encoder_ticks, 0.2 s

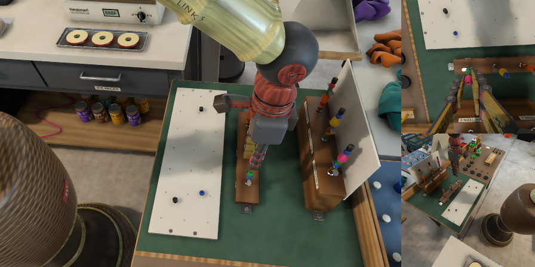R joints 7 24 27 77 0 51 8, 674 -82 135, 0 0 -100, 26 97 0, 16. Torso joints 257. Camera 514 -365 665, 9 57 -82, 99 -16 -1
2131,2326,2351,2927,2048,2632,2137,16,257

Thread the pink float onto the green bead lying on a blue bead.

2132,2343,2362,2926,2049,2604,2136,13,257
